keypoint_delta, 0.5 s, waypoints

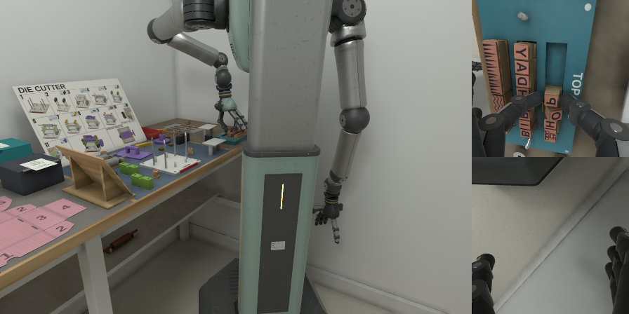R 445 774 1166, 5 100 1, -21 0 98, 126, tips 0 -75 145, 23 74 147, 0 74 147, -23 74 147. L -23 345 1355, 14 99 -9, -84 17 51, 19, tips 0 20 145, 23 -87 141, 0 -16 147, -23 -87 141. Base. Camera 1207, 1 34 94, 100 -2 0

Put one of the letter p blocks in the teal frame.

R500500500500500500500500500t500500500i500500500m500500500r500500500 L499492500497501502504499497t500500500i500488492m500498500r500489493 B500500500
